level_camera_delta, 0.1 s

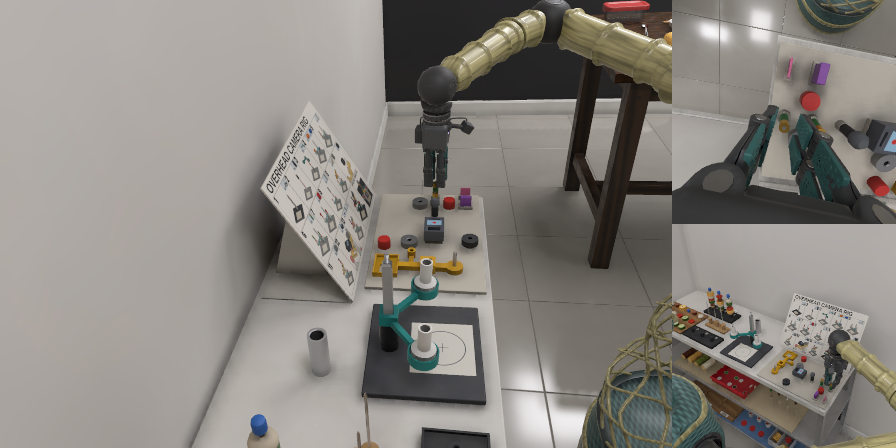R 192 675 1206, 0 100 0, -28 0 -96, 27. Camera 1529, -4 55 83, 100 8 0

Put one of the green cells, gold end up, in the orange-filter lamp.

R500508499500500500500
